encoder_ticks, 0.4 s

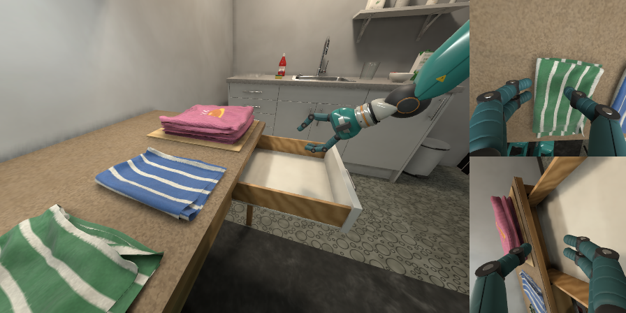R joints 9 109 -67 105 -89 -30 5, 336 -579 846, 80 5 -60, -60 -6 -80, 50, tips 0 -34 145, 12 33 147, -12 33 147. L joints 95 54 -93 94 -84 68 -8, 493 156 910, 5 -4 -100, 40 -92 5, 50, tips 0 34 145, 12 -33 147, -12 -33 147. Torso joints 487. Base. Head -46 32. Camera 171 -64 1066, 60 -61 -52, -72 -70 0
2147,3286,1280,3245,1038,1708,2100,50,0,-34,145,12,33,147,-12,33,147,3124,2657,993,3119,1089,2824,1959,50,0,34,145,12,-33,147,-12,-33,147,487,0,0,2048,1528,2407

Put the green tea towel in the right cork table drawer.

2154,3285,1286,3259,1073,1721,2065,51,0,-35,145,12,33,147,-12,33,146,3123,2657,993,3118,1089,2824,1959,50,0,34,145,12,-33,147,-12,-33,147,487,0,0,2048,1529,2407
